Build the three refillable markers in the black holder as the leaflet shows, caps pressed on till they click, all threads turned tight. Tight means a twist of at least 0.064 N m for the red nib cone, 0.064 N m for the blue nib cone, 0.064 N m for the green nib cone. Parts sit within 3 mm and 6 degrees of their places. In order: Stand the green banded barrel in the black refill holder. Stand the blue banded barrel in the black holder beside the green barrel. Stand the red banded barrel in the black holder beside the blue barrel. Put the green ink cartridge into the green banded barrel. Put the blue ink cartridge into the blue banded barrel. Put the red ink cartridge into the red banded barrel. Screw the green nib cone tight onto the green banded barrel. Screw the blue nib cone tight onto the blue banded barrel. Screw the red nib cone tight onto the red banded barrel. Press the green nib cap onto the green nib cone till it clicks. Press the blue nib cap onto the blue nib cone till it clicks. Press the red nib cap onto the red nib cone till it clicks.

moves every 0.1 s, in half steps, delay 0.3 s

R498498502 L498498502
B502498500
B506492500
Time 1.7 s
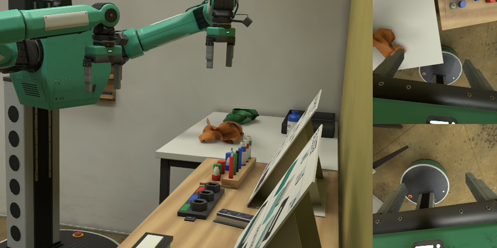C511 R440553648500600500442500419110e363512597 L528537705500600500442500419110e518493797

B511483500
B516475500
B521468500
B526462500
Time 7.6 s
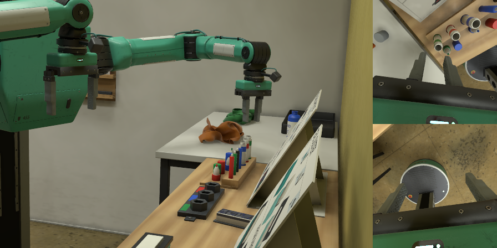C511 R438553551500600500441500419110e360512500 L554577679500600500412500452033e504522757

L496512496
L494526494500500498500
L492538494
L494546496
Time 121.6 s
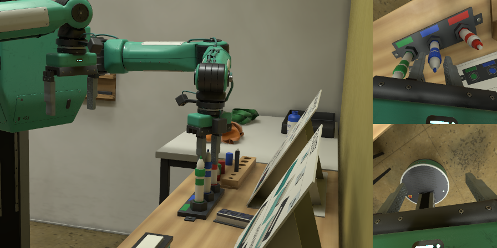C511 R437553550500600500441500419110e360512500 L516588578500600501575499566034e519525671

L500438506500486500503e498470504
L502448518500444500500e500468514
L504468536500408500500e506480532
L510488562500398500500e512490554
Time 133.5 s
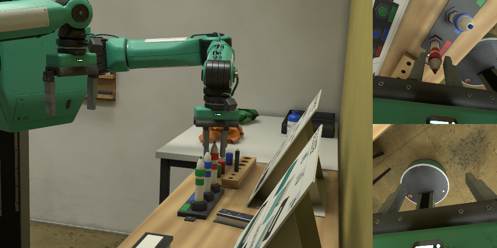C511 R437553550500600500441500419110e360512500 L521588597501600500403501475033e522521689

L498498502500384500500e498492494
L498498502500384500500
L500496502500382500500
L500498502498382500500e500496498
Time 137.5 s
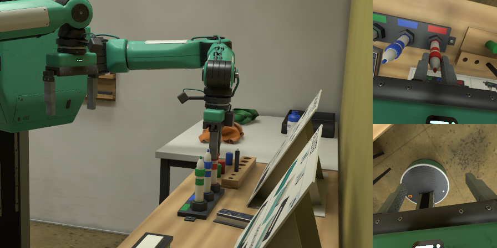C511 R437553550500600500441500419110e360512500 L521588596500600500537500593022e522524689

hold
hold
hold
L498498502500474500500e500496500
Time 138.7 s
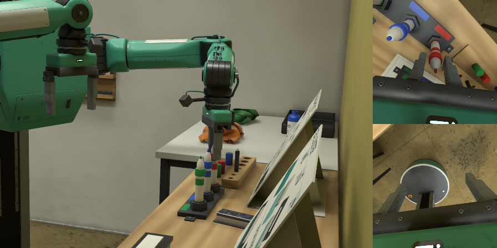C511 R437553550500600500441500419110e360512500 L521588596500600500464500593032e522523689

L500498502500384500500e500496496
L500498502500384500500
L500498502500382500500e498492492
L498500502500382500500
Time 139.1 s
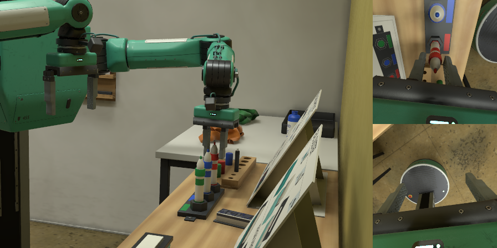C511 R437553550500600500441500419110e360511500 L521588596500600500405500530032e522522689

L498496500500384500500
L498496502500382500500e500498498
L498500502500382500500
L498500502500384500500e498490494
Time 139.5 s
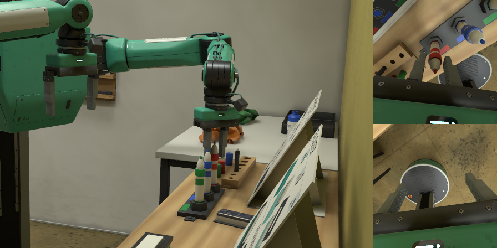C511 R437553550500600500441500419110e360512500 L521588596501600500416501445032e522521689

L498500502498382500500
L500496502498382500500
L500496502500382500500e498494494
L500498502500410500500
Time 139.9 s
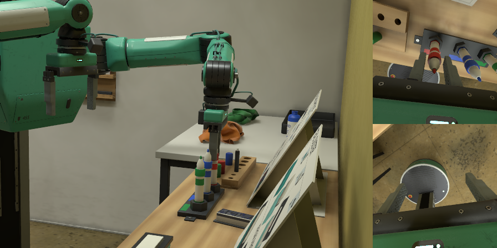C511 R437553550500600500441500419110e360512500 L521588596501600500491500400032e522519689

L498498502500458500500
L498498502
hold
hold
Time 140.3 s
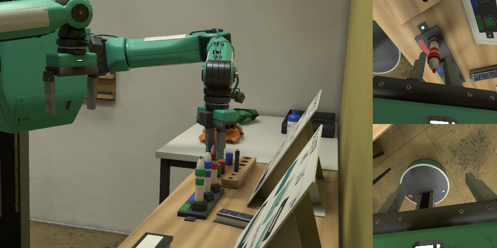C511 R437553550500600500441500419110e360512500 L521588596501600500560500420032e522518689

L500498502500500500485
hold
hold
hold
L498498502500528500500
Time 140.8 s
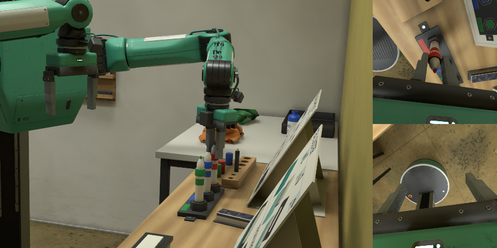C511 R437553550500600500441500419110e360512500 L521588596500600500561500421023e522518689

L498498502500574500493
L498498502500606500504e502510500
L498498502500616500500e500502496
L498498502500618500500
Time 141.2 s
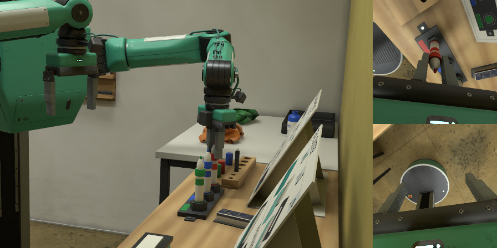C511 R437553550500600500441500419110e360512500 L521588596500600500539500408023e522519689

L500500502500618500500
L500498502500618500500e500504494
L500500502500616498500
L498498500500618498500
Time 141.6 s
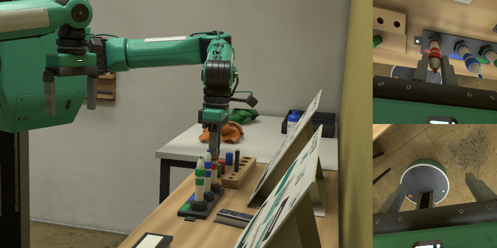C511 R437553550500600500441500419110e360512500 L521588596500600500463500407023e522520689

L498500502500618498500e500506494
L500498502500618498500
L500498502500618498500
L500498502500618498500e500506494
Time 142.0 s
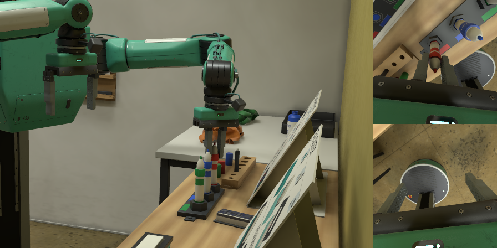C511 R437553550500600500441500419110e360512500 L521588596500600500404500471023e522522689

L500498502500618498500
L500498500500616498500e500506496
L500498500500618498500
L500498500500618498500e500504498
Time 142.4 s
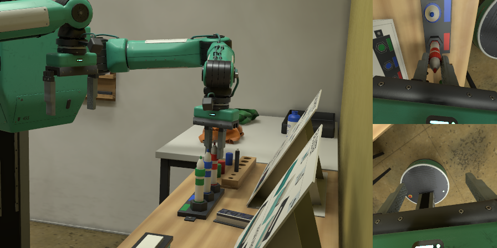C511 R437553550500600500441500419110e360512500 L521588596500600500418500557023e522523689

L500498502498616500500
L500498502498618500500e500502498
L500500502498618498500
L498498500500616498500e500506498
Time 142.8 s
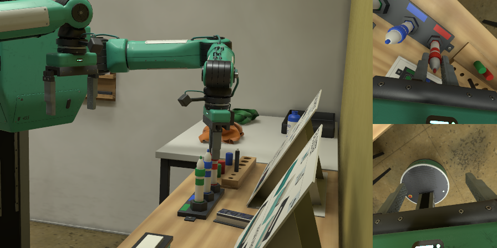C511 R437553550500600500441500419110e360512500 L521588596500600500493500600023e522524689

L498498500500618500500e500504498
L500498502500592500500
L500498502500544500500
L498498502500510500510
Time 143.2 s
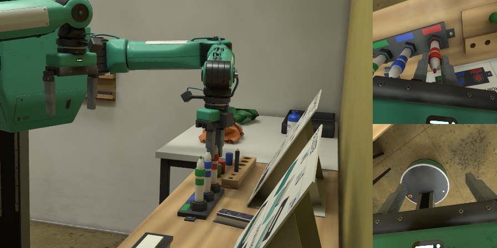C511 R437553550500600500441500419110e360512500 L521588596501600500573499568023e522525689

hold
hold
hold
L500498502500474498500
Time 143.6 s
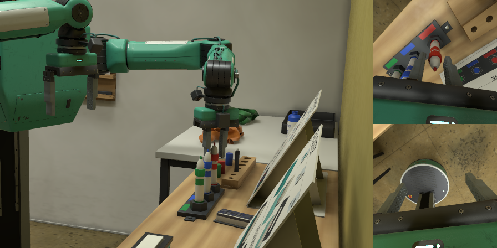C511 R437553550500600500441500419110e360511500 L521588596500600500590500543033e522525689

L500498502500426498500e500498498
L498498502498394500500
L498500502498384500500e498496496
L498500502500382500500
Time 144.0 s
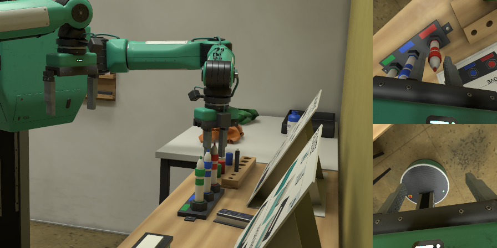C511 R437553550500600500441500419110e360511500 L521588596501600500576499565033e522525689

L500496500500382500500e498494494
L500496500500384500500
L498498502500384500500
L498498502500384500500e500496496
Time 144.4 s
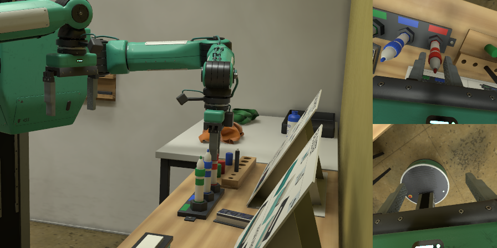C511 R437553550500600500441500419110e360513500 L521588596501600500508500600033e522524689

L500500502500382500500
L498500502500382500500
L498500502500382500500e500500498
L500496502498382500500
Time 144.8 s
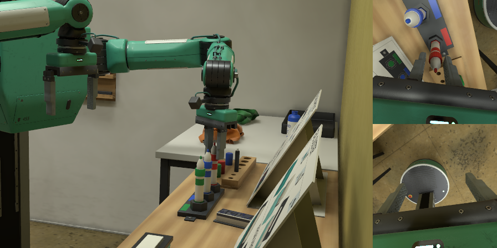C511 R437553550500600500441500419110e360512500 L521588596501600500428501569033e522523689

L498498502498382500500e498490494
L498500502500384500500
L500496500500384500500
L500496502500382500500e500498498
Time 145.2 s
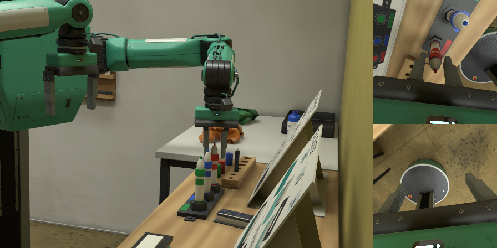C511 R437553550500600500441500419110e360511500 L521588596501600500401501486033e522522689

L498500502500382500500
L498498502498384500500e500496498
L498500502498382500500
L500498502500410500500e498492494
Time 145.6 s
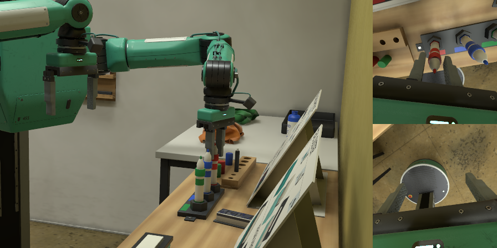C511 R437553550500600500441500419110e360512500 L521588596501600500449501414033e522521689

L498498502500458500500
hold
hold
hold
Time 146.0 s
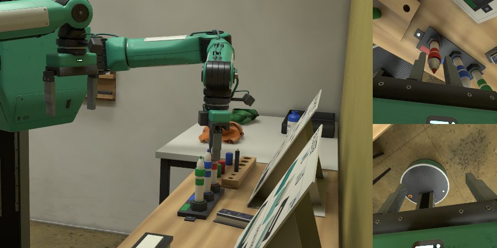C511 R437553550500600500441500419110e360512500 L521588596501600500519500402033e522519689

L500500502500500500500
L500500502500500500484
hold
hold
hold
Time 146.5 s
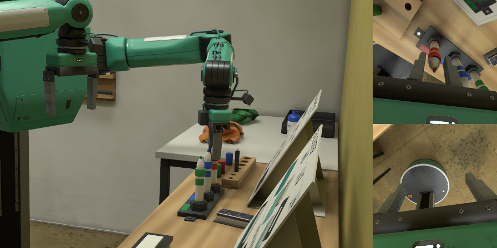C511 R437553550500600500441500419110e360512500 L521588596501600500521500402033e522519689

L498498502500506500500
L498498502500544500494
L498498502500584500500
L498498502500600500500e500504496
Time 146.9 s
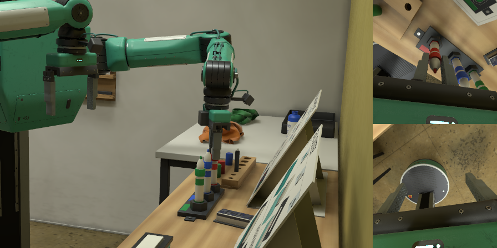C511 R437553550500600500441500419110e360512500 L521588596501600500521500402023e522519689

L498498502500602500500
L500498502500604500500
L500498502502604500500e500508494
L500498502502604500500
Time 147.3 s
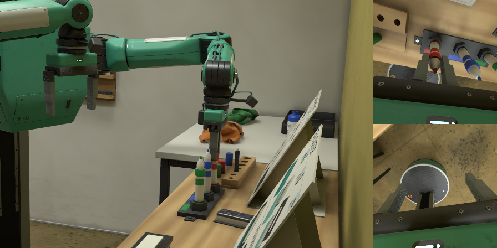C511 R437553550500600500441500419110e360512500 L521588596501600499469500405022e522520689

L500498502500604498500e500504494
L500498502500604498500
L500498502500604498500e500506494
L500498502500604498500
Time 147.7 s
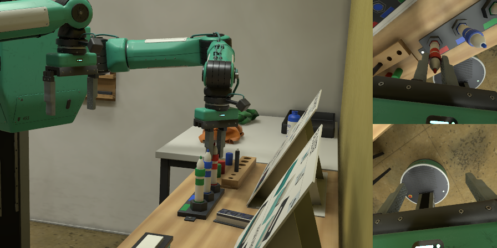C511 R437553550500600500441500419110e360512500 L521588596500600500410500456022e522522689

L500498502500604498500e500504498
L500500502500604498500
L500500500500604498500e500504498
L500498500498604498500
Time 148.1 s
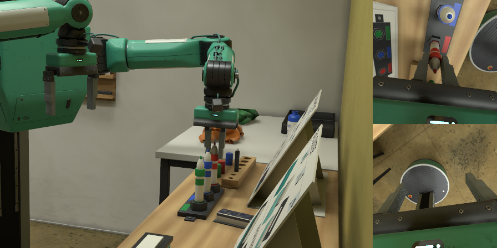C511 R437553550500600500441500419110e360512500 L521588596500600500406500533022e522523689

L500498500498604498500e500502500
L500498500498602498500
L500498500500604498500e500504500
L500498500500604500500
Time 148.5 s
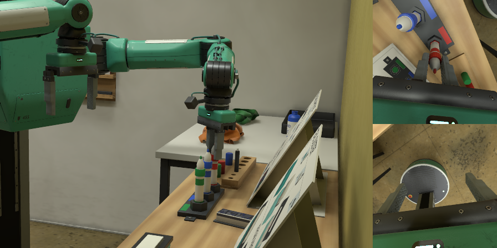C511 R437553550500600500441500419110e360511500 L521588597500600500457500590022e522524689

L498498502498598500500e500502498
L498498502498572500500
L498498502498546500500
L500498502500534500500
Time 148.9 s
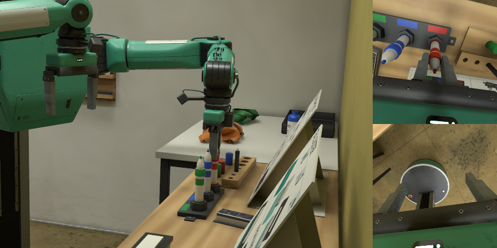C511 R437553550500600500441500419110e360511500 L521588596500600501534499594022e522524689

L500498500500530500500
L498498500500522498500
L498498502500488500500
hold
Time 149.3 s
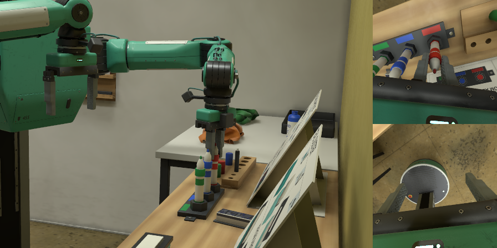C511 R437553550500600500441500419110e360512500 L521588597500600500570500571022e522525689

hold
hold
hold
L498498502500500500511
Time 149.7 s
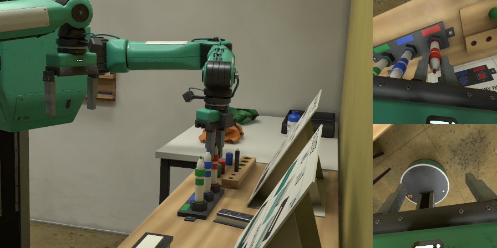C511 R437553550500600500441500419110e360512500 L521588596500600500570500571022e522525689

hold
hold
hold
L500492502
L500478502
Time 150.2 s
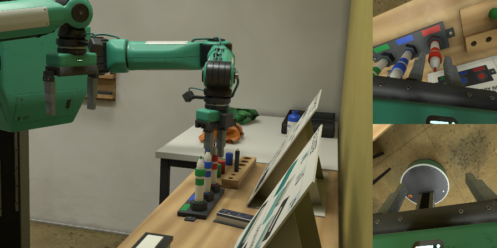C511 R437553550500600500441500419110e360512500 L521588597500600500570500571033e522525689

L498462502
L498446502
L498444504500478500500e498472502
L498456506500440500500e498474504
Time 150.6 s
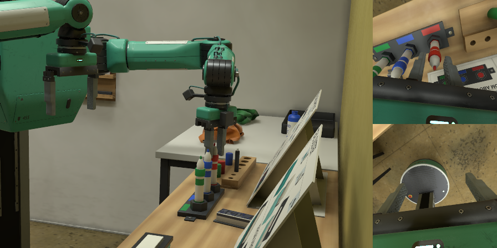C511 R437553550500600500441500419110e360512500 L521586597500600500570500571033e522524689

L500472512500410498503e498480506
L502482518500396498500e498484512
L504488526500394500500e500490522
L504496536500394500500e502498532
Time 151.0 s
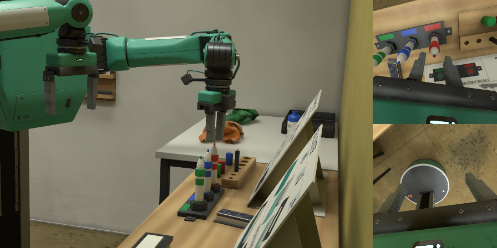C511 R437553550500600500441500419110e360511500 L521576597500600500554500584033e522519690

L504502544500392500500e502500538
L506508552500392500500e500498546
L506512558500394500500e500502552
L506518560500396500500e498504554
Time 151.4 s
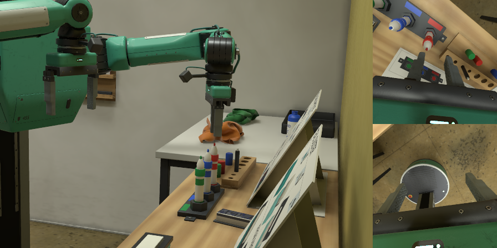C511 R437553550500600500441500419110e360511500 L522573602501600500477501597036e522516696

L506522558500394502500e496504552
L506522556500394502500
L506520552500392500500
L506526548500392500500
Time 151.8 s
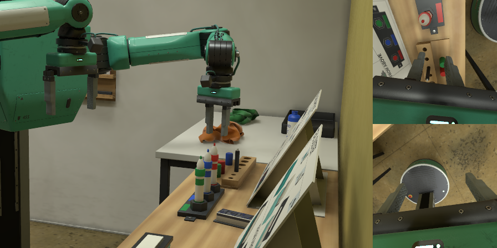C511 R437553550500600500441500419110e360511500 L523576614501600500413501550036e522516708

L504530542500392500500e496512530
L504530536500392500500e496508526
L502532530500392500500e496508524
L502536526500392502500e498516514
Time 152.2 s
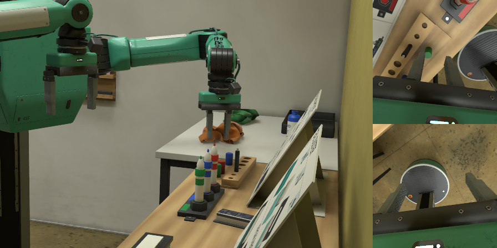C511 R437553550500600500441500419110e360512500 L525582626501600500405501470036e520519719

L502536520500392500500e498514514
L500538516500390500500e500516504
L500536510500400500500e500514504
L500532506498418500500
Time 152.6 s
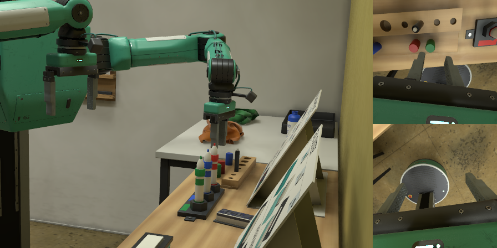C511 R437553550500600500441500419110e360511500 L526590633501600500457500410036e519521725

L498522502500446500500
L498506500500476500500
hold
hold
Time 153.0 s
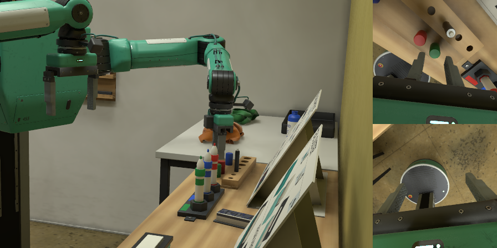C511 R437553550500600500441500419110e360512500 L526598635500600500529500404036e519524726

L498506502
L498518502
L498532500
L498540500
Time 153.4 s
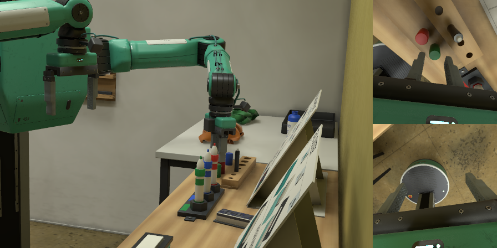C511 R437553550500600500441500419110e360512500 L526599635500600500540500408036e519524726

L500534500
L500522500
L498508500
hold
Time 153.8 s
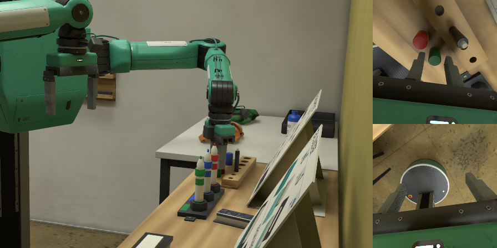C511 R437553550500600500441500419110e360512500 L526606635500600500539500408036e520527725

L498498502
L498498502500500498477
hold
L500498500500500500500
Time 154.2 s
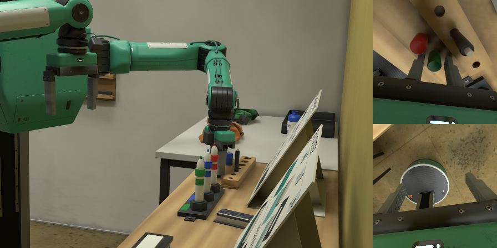C511 R437553550500600500441500419110e360512500 L526609635500600500539500408036e520529725

hold
hold
hold
L498492502
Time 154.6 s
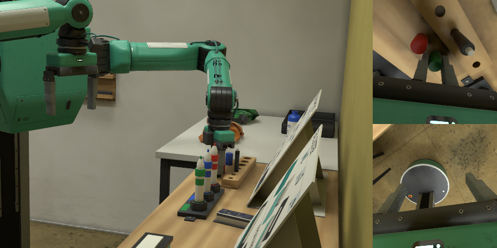C511 R437553550500600500441500419110e360512500 L526609635501600500539500408023e520529725

L498480502
L498460500500502500500e500482500
L496436500e498468504
L494418490500506500500
L492410476500514500500
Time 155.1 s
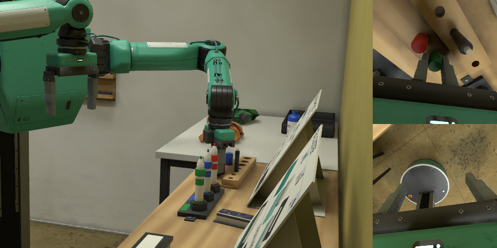C511 R437553550500600500441500419110e360512500 L526607635501600500539500408023e520528725

L488412456500518500500
L484424438502518500500
L482438424502516500500e510468420
L480448416500514500500e506468414
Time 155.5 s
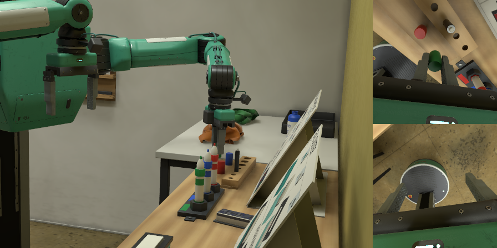C511 R437553550500600500441500419110e360512500 L525591632501600500534499406023e519521724

L478456412498512500500
L478464408500512500500
L478470406500510498500
L478474404498510498500
